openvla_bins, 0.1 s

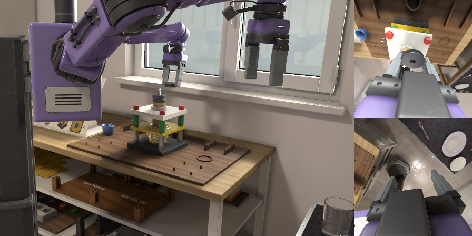R 189 -91 792, -4 97 24, 31 24 -92, 94. L -23 -149 1519, -14 98 10, 80 18 -57, 57. Base. Camera 515, 4 -97 -24

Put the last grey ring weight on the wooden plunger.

128 128 128 128 128 128 255 125 125 125 128 135 130 127 128 128 128
